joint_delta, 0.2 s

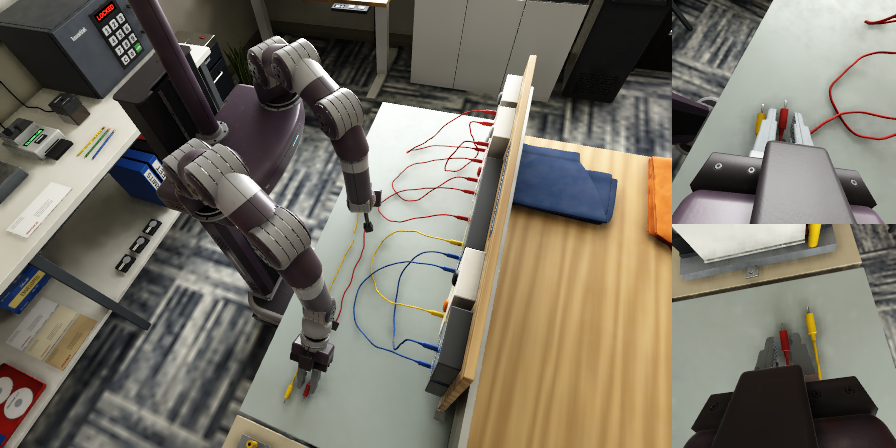R joints 22 60 38 81 69 -40 -3, 370 -462 26, 0 -65 -76, -100 -2 1, 23. L joints -33 67 26 85 138 -42 -3, 327 138 26, -14 63 -76, 97 23 1, 23. Torso joints 870. Base. Camera 611 -561 1031, -29 47 -84, 92 36 -12

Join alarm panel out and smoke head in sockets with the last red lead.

R501511500490495500503500 L500509502493495504505500
